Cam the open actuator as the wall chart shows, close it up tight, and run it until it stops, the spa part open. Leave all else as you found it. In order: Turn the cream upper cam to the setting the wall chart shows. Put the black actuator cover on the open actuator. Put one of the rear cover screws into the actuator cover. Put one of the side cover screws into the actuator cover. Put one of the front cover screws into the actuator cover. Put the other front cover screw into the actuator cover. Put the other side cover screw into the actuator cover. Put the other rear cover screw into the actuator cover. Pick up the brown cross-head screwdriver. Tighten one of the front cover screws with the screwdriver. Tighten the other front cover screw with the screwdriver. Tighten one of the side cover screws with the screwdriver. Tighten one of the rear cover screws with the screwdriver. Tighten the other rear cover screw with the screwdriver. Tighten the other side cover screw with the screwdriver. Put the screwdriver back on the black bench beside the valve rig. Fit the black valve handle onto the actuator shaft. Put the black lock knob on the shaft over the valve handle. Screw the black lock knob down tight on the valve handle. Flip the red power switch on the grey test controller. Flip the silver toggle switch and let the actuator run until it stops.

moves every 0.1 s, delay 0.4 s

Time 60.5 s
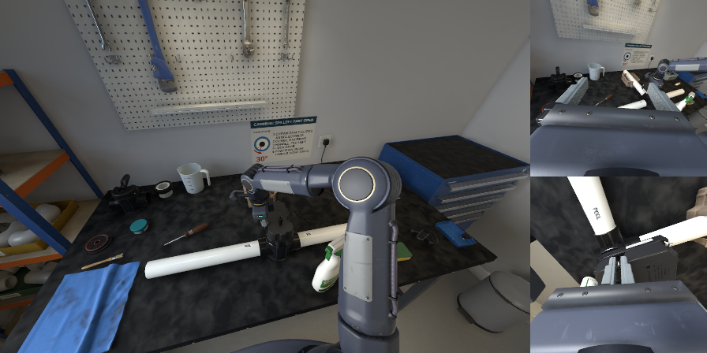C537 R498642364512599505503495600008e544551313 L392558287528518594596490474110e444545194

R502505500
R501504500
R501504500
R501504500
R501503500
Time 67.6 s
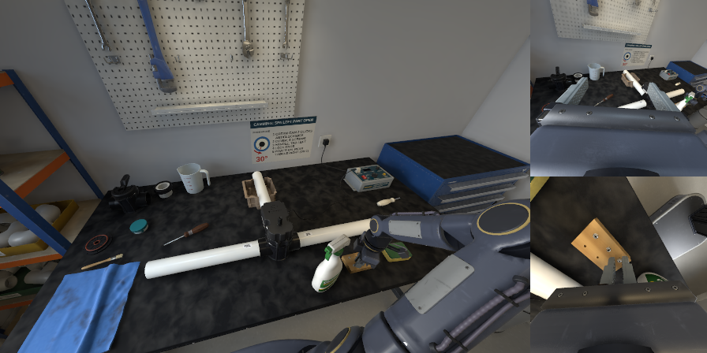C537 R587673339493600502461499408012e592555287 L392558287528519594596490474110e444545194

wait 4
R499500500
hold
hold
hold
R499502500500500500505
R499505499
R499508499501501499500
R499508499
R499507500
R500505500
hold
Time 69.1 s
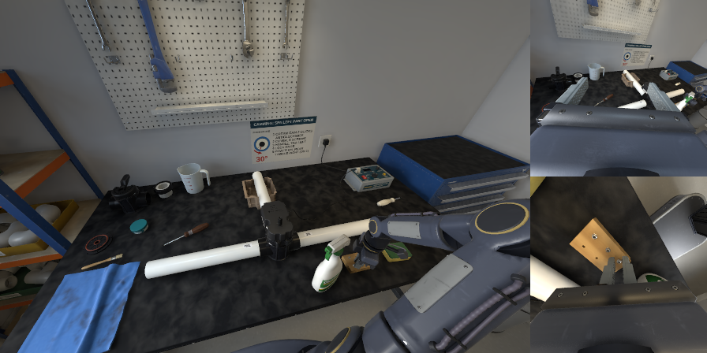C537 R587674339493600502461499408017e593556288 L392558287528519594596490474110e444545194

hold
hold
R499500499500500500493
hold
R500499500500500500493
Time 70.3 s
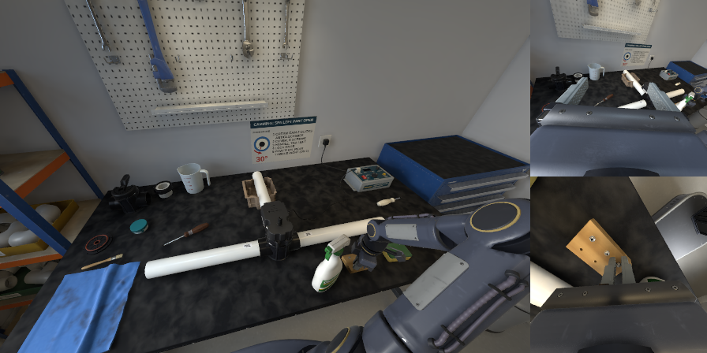C537 R587677339494600503460500408010e593557289 L392558287528519594596490474110e444545194

R499499500500500500497
R500499500500500500497
R500499499500500500497
R500500499500500500497
R499500500500500500497
R500492500500500500497
R500477500500500500497
R500460499500500500497
R499446499501500500497
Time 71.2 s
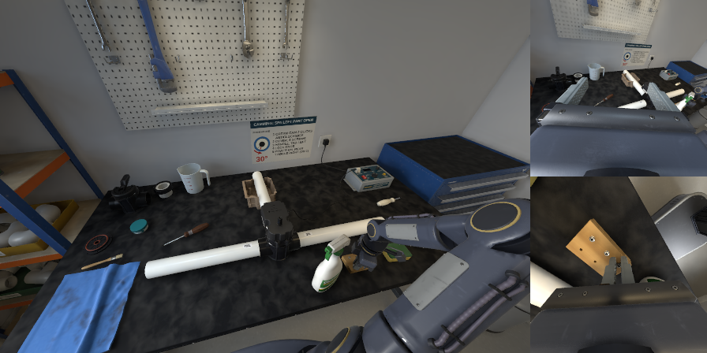C537 R587677339494600503460500408008e594557289 L392558287528519594596490474110e444545194

R499439499500500500497
R499439499500500500497
R500438500500500500497
R500438500500500501497
R500439500499499501497
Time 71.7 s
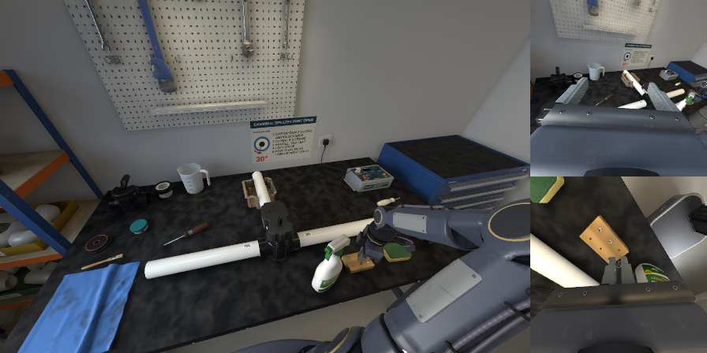C537 R587659339494600503460501408008e587549281 L392558287528519594596490474110e444545194

R499437500499499500497
R491441500500502500497
R479446501500507500497
R463460501500514500497
R449477502501522500497e485496489
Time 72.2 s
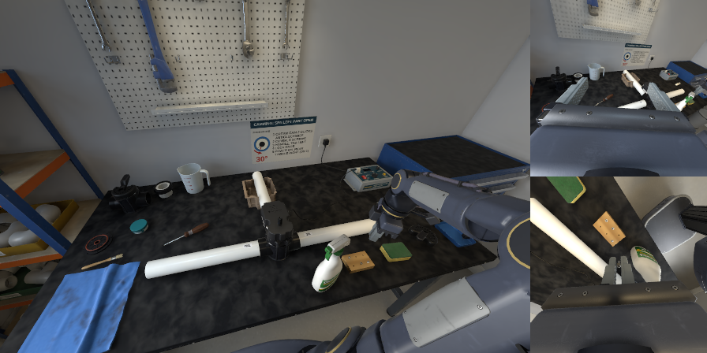C537 R587624339494600503461500408008e570538267 L392558287528518594596490474110e444545194

R442490503501526501497e488497491
R440497503501527501497
R438500503502526501500
R439500503502525501500
R438500503502526502500
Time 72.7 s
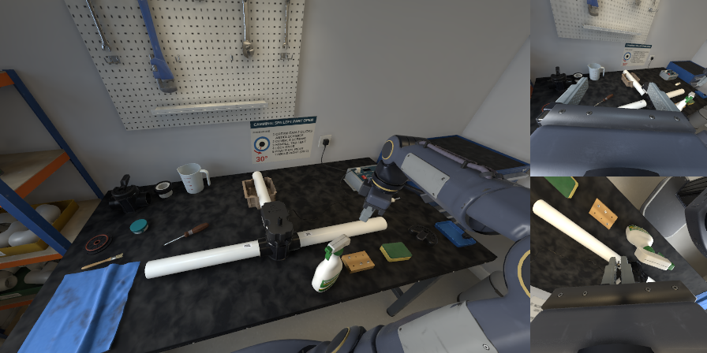C537 R569606340496600506440502420008e563535261 L392558287528518594596490474110e444545194

R440500503502526502500
R444503503502526503500
R444508504502528503500
R448519504502526503500
R461535502502516502500
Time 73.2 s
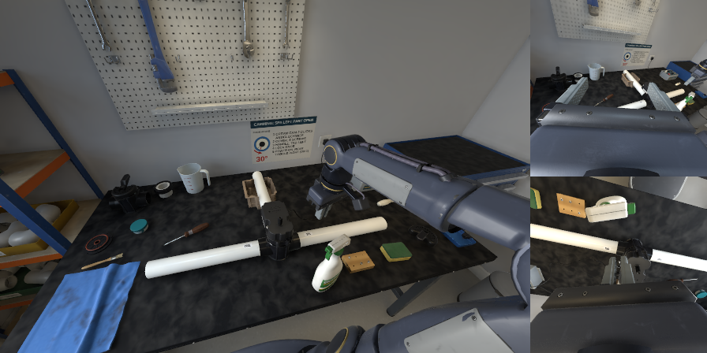C537 R537606342498599510410503456008e567536263 L392558287528518594596490474110e444545194

R476549500
R490559500e501516533
R498556502e503517529
R501543506
R501528507
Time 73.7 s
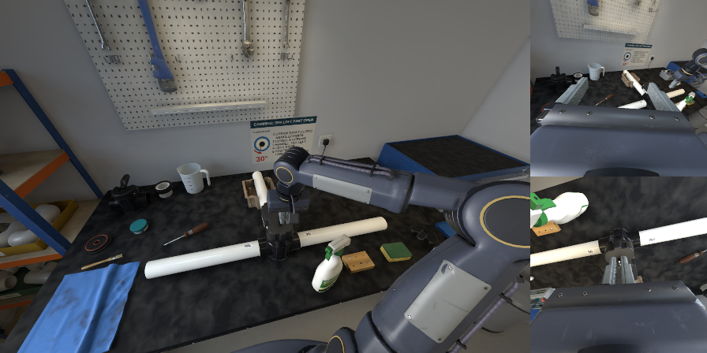C537 R511619344500599514400501492008e576547293 L392558287528519594596490474110e445545194

R501516505
R501508502
R501503501
hold
hold
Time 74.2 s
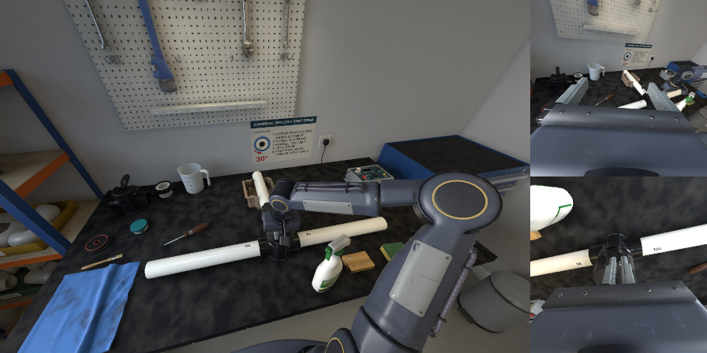C537 R510639346499599514400500493008e576553304 L392558287528519594596490474110e444545194

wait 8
R500499500499500500500
R500499500495501499500
R500500500494501499500
R500503500495500499500
R500504499
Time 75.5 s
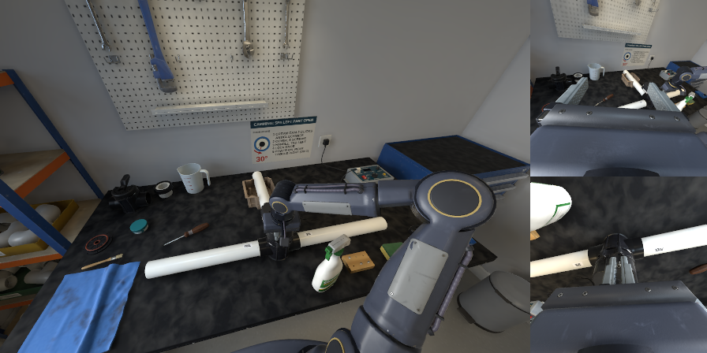C537 R511641347499599514400500493008e576554305 L392558287528519594596490474110e444545194

R500505499
R501505499
R501505500
R500505500
R500505499
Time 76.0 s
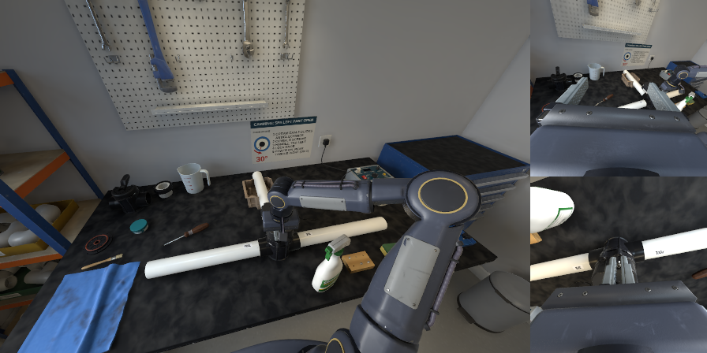C537 R511642347501600507400501493008e575556309 L392558287528519594596490474110e444545194

R500505499
R501505499
R500504499
R500503499
R500503499
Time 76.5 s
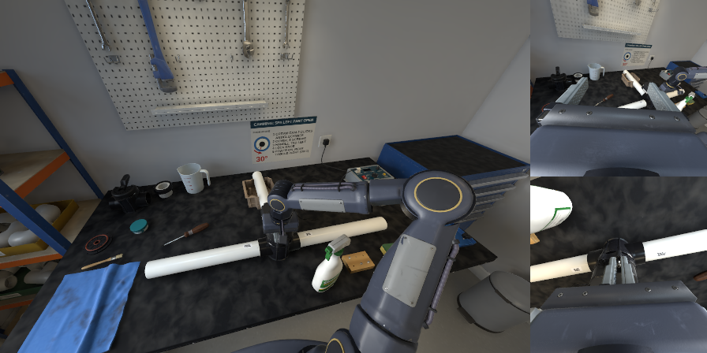C537 R510644347501600507400501493008e575557310 L392558287528519594596490474110e444545194

R501502500
R501502500
R501502500
R500503499
R500502499
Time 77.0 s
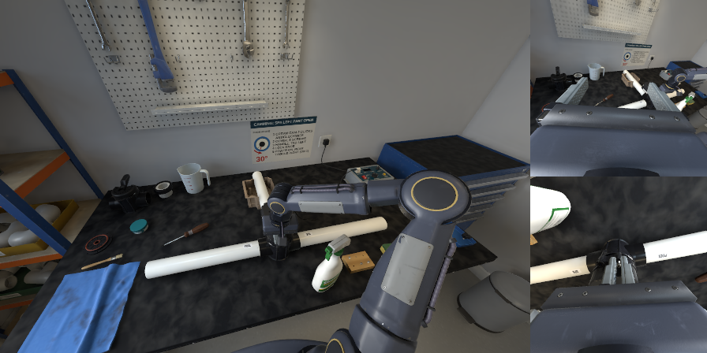C537 R510647347501600507400501493008e575558311 L392558287528519594596490474110e444545194

R500502499
R500499499
hold
hold
hold
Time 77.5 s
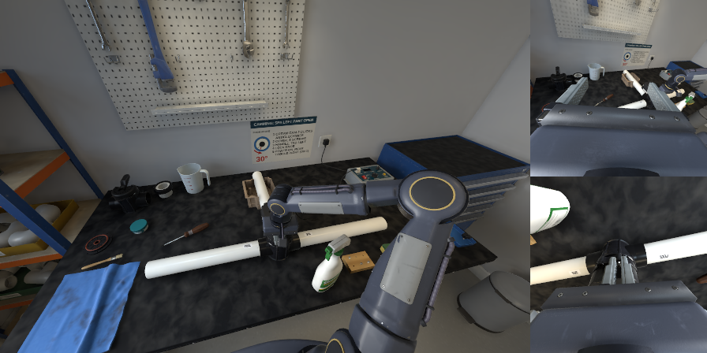C537 R511648347501600507400501493008e575559311 L392558287528519594596490474110e444545194

hold
hold
R500499499500500500510
R500499499500501500506
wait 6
R501500498
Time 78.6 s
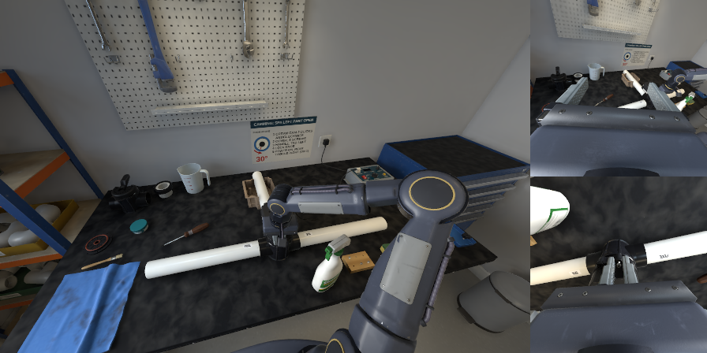C537 R510648347501600507400501494014e575558311 L392558287528519594596490474110e444545194

R501497497
R502485494
R502471492
R501455493500499500500
R500445495e502484475
R501439497500499500500e501485475
R506441498e501486476
R520448499
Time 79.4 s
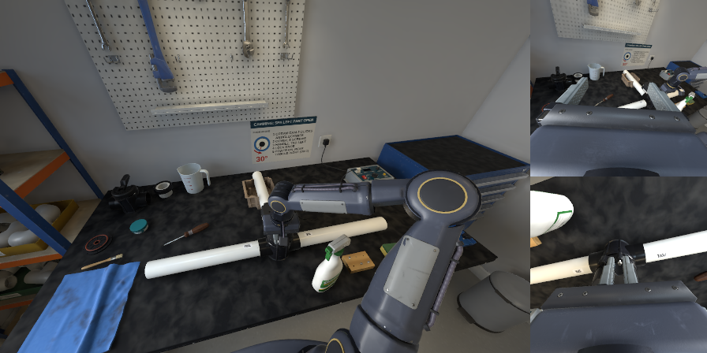C537 R511642345501600507400501494014e575555307 L392558287528519594596490474110e444545194

R536459498499499500500
R550473497
R558487496500499500500
R561497497500499500500
R561499497
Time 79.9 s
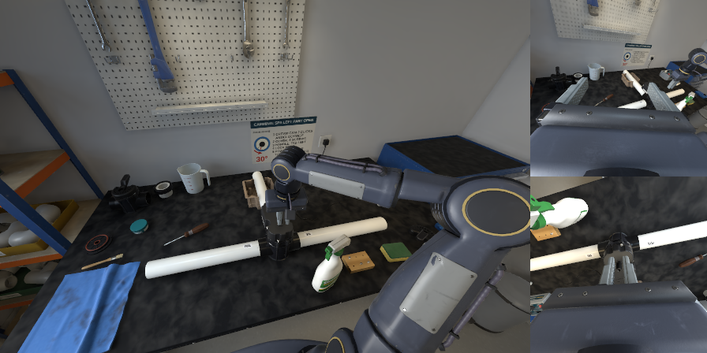C537 R516611344500600507400501492014e577545287 L392558287528518594596489474110e444545194

R561500497500499500500
R561500497500498500500
R562500497
R562500497
R560502497500499499500
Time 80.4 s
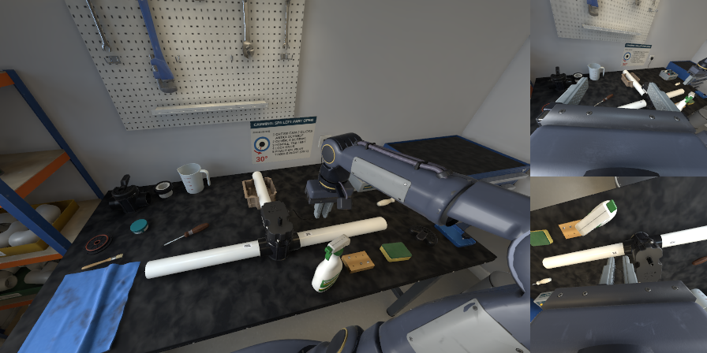C537 R543606343499600507400500491014e568537265 L392558287528518594596490474110e444545194

R559506497500498499500
R553520498
R543535498
R526549498
R511556499
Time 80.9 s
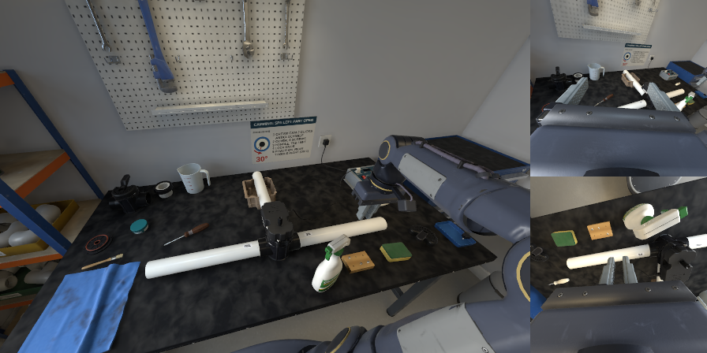C537 R575606341499600507401500489014e562535261 L392558287528518594596490474110e444545194

R501557500
R499554500
R499550500500500500500e525514515
R500546500
R500545499
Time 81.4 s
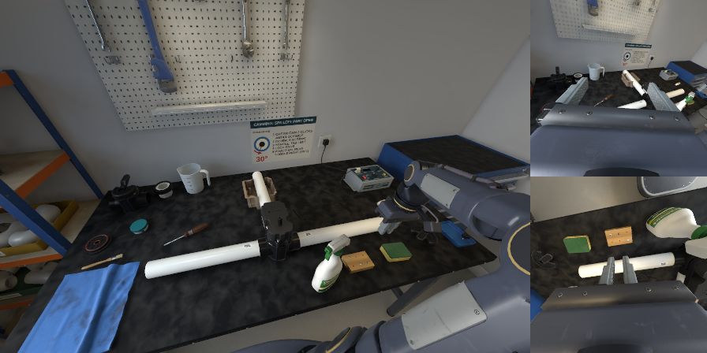C537 R594626340499600507401500488014e570538267 L392558287528518594596490474110e444545194

R499544500
R499544500
R499543500
R500535499
R499525499
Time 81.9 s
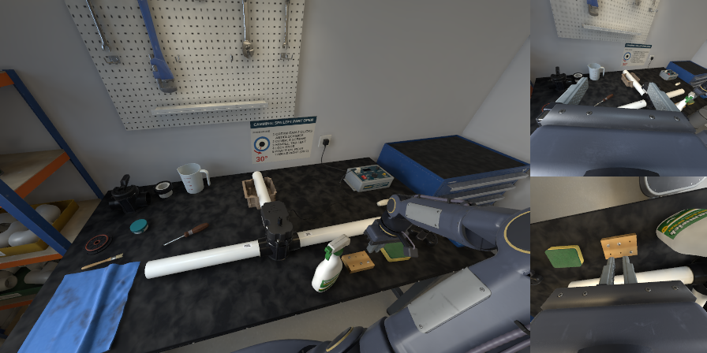C537 R594652340499600506401500488014e583545275 L392558287528518594596490474110e444545194

R499512499
R499504499
R500499500
hold
hold
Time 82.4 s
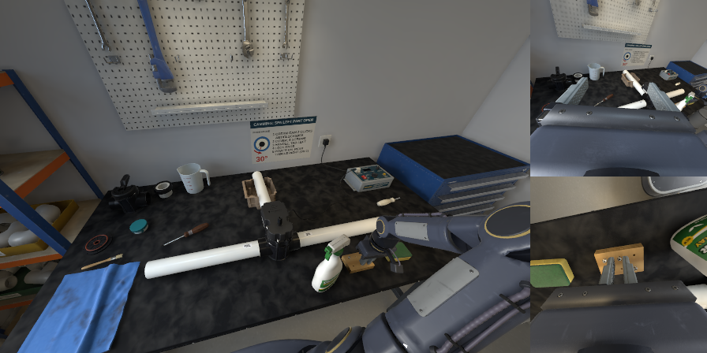C537 R593672340499600507401500488014e592554285 L392558287528519594596490474110e444545194

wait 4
R500502500500500500503
R500505500
R500508500
R500509500
R500507500
R499504500
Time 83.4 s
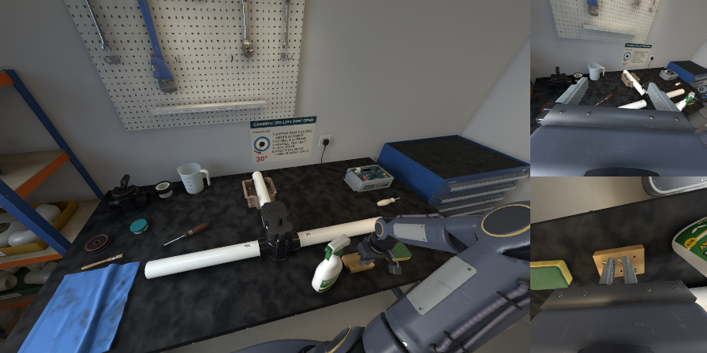C537 R593673340499600507401500488014e593555285 L392558287528518594596490474110e444545194

R499502499
hold
hold
hold
R500499500500500500492
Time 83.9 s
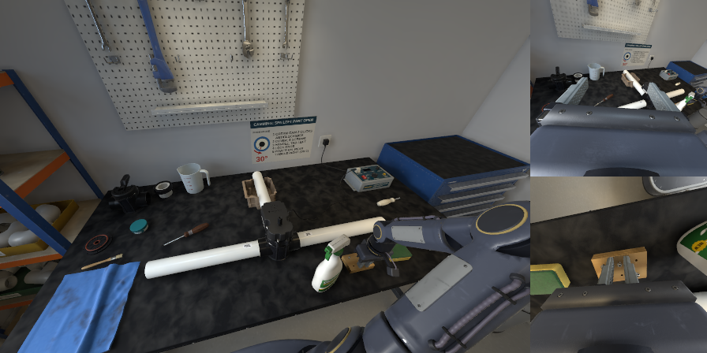C537 R593677340499600507401500488017e594557288 L392558287528519594596490474110e444545194

hold
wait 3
R499500500500500500497
hold
R499499499500500500497
R500499499500500500497
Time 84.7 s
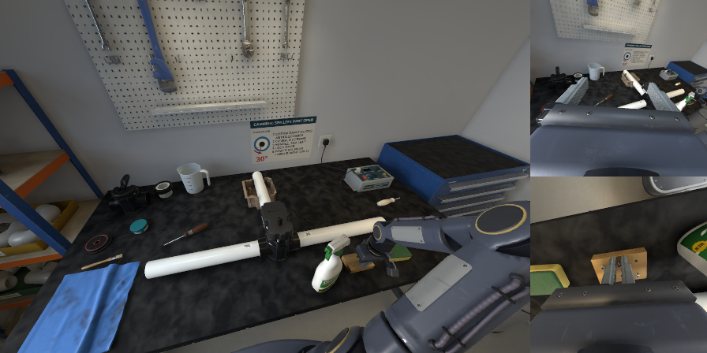C537 R594677340499600507401500488009e594557288 L392558287528519594596490474110e444545194

hold
R500500500
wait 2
R499485500
R499469501e490485483
R494456507e485480480
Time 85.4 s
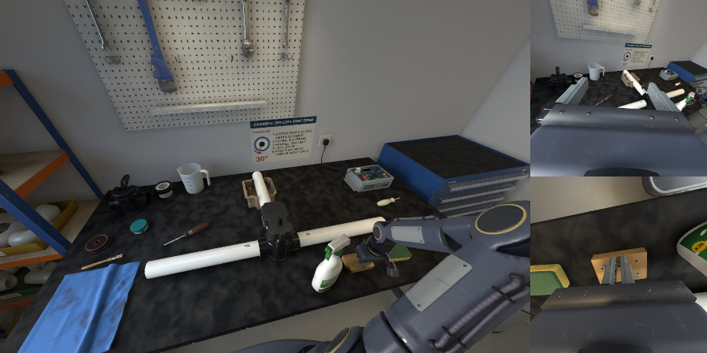C537 R593677340499600506401500488008e594557288 L392558287528519594596490474110e444545194

R488453515e483482486
R478459528e488491500
R470470539500500500500e495501513
R466477544e499508523
R465480544e499510527
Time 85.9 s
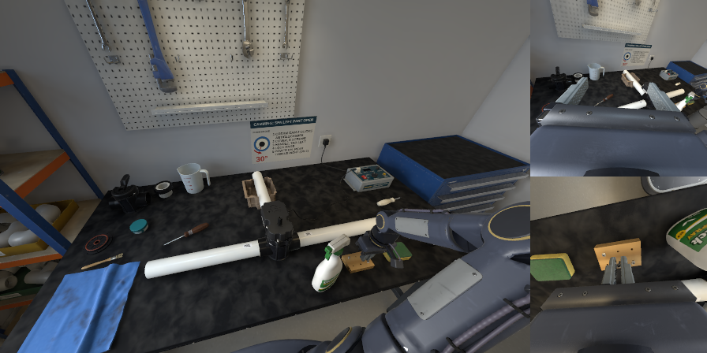C537 R592664342499600507401500488008e590552283 L392558287528518594596490474110e444545194

R462480542e496511529
R458481538e493510529
R451482528501497500500e490507524
R446485517502495500500
R443489504503493500500
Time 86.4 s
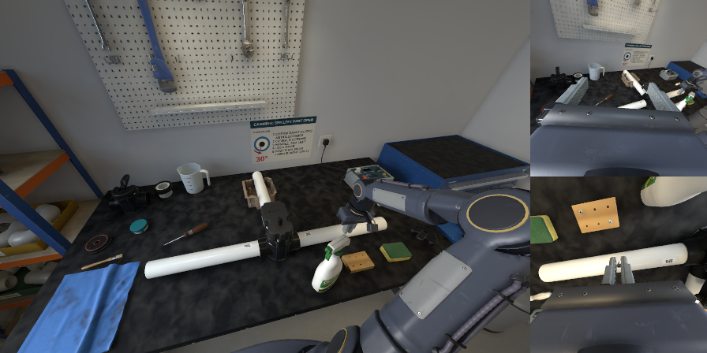C537 R574648364499600507401500488008e586553292 L392558287528519594596490474110e444545194

R442492494503493501500
R441494489503492501500
R442495486503492501500
R444495479503492501500e487496504
R450495471503492501500
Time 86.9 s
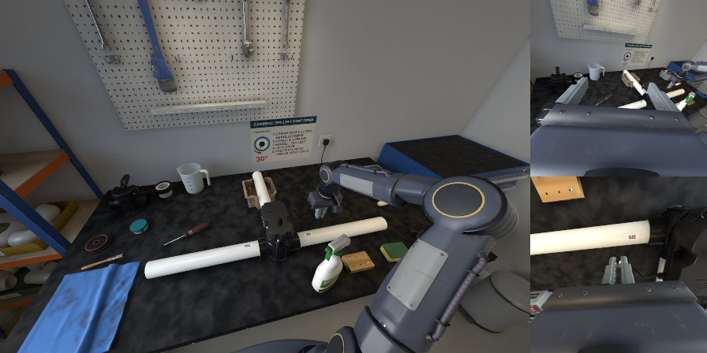C537 R550642373499600509402500480008e581555301 L392558287528519594596490474110e444545194

R471496459
R489498451
R499498459499499501500
R502498478499499500497
R501501494
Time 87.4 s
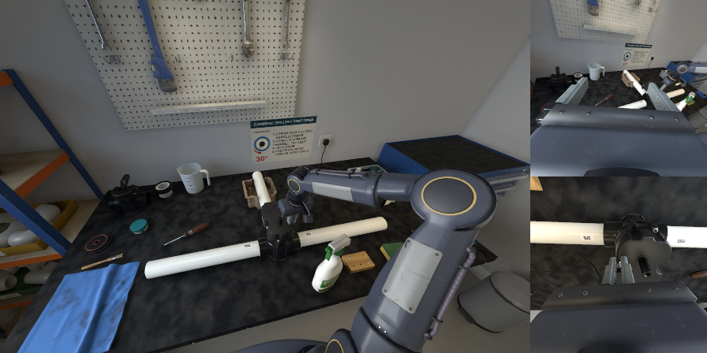C537 R522639363496599514406501467009e574551302 L392558287528519594596490474110e444545194

R500504500
R500504501
hold
hold
hold
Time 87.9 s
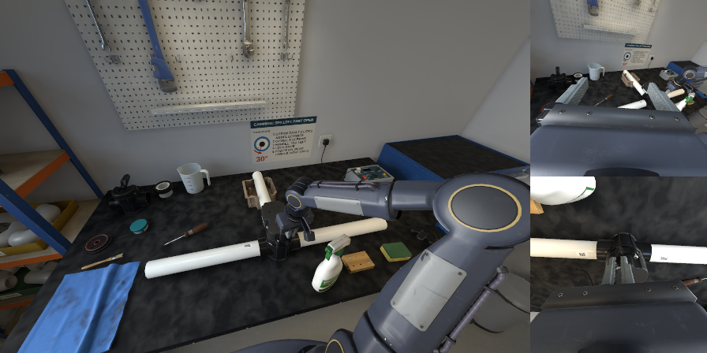C537 R520640349496599514406501466008e573546293 L392558287528518594596490474110e444545194

hold
hold
hold
hold
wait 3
R501500499
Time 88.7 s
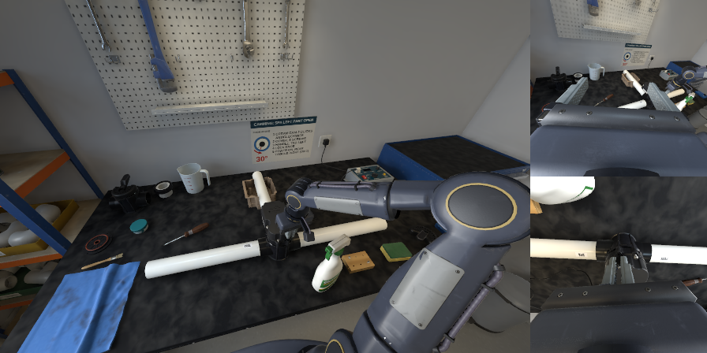C537 R520640349496599513406501466007e573546294 L392558287528518594596490474110e444545194

R501500497
R501500495
R500500494
R499500493
R498501494
R498502495
R497502496
R496502496
R496503497
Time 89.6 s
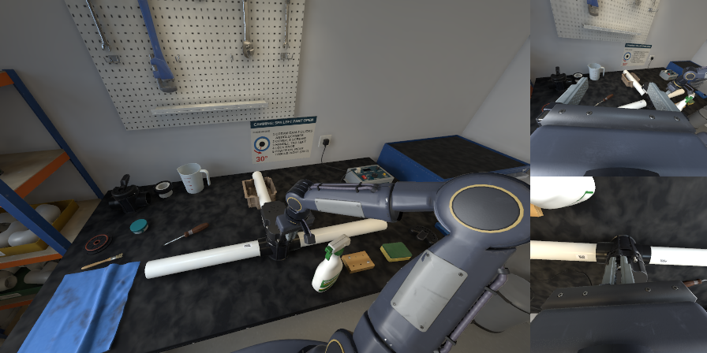C537 R520640347496599513406501466007e573545292 L392558287528519594596490474110e444545194

R496504498
R495503499
R495503499
R496503499
R497503499
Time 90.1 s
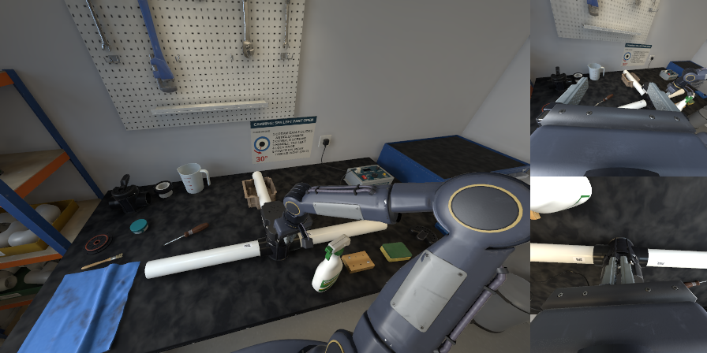C537 R519642345496599513406501466007e573545293 L392558287528518594596490474110e444545194

R498502500
R499502500
R499501501
R500500502
hold
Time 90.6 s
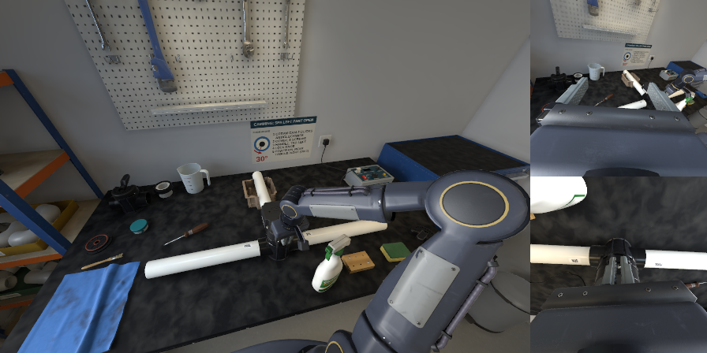C537 R516644345496599513406501466007e572546295 L392558287528519594596490474110e444545194

R501498501
R500497501
hold
R500497501
R500497502
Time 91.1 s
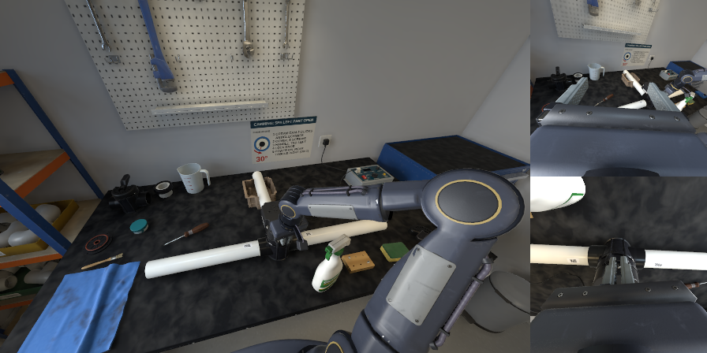C537 R516644345496599513406501466007e572547296 L392558287528518594596490474110e444545194

hold
R500498502
R500497502
R500497503
R500497503
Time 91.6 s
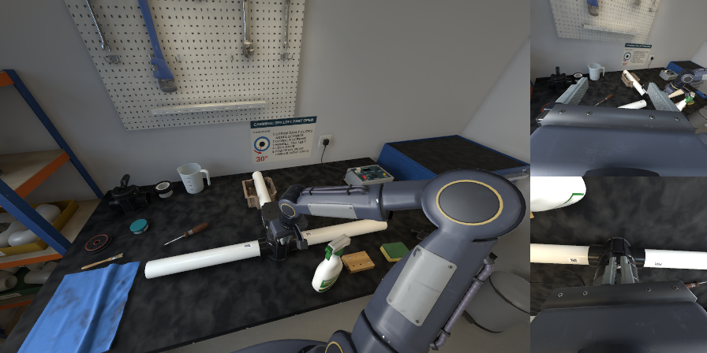C537 R516643346496599513406501466007e572546296 L392558287528518594596490474110e444545194

R499497503
R499497504
R499497504
R499497505
hold
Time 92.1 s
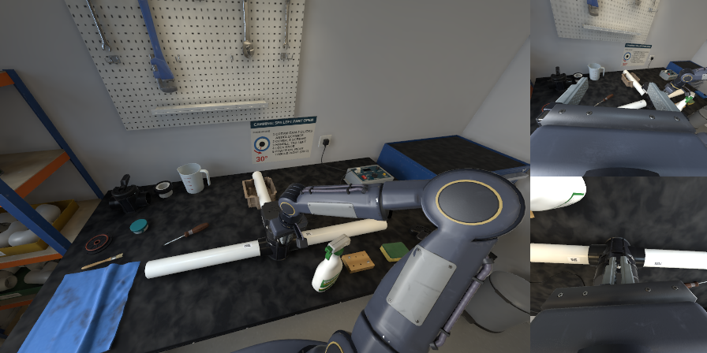C537 R515643346496599512406501466007e571547296 L392558287528518594596490474110e444545194

R499497505
R499498506
hold
hold
hold
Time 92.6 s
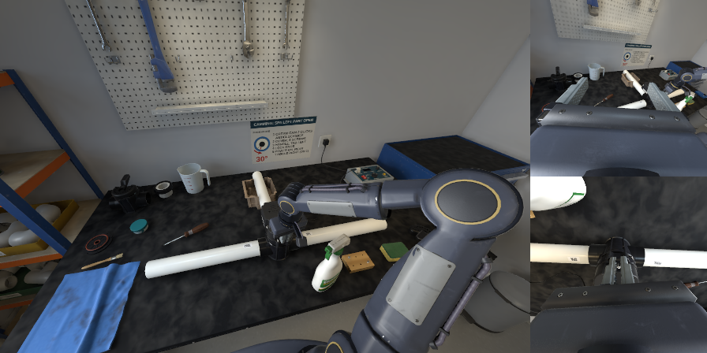C537 R515642346496599512406501466007e571547297 L392558287528518594596490474110e444545195

R499500504502500501497
hold
R500500504
hold
hold
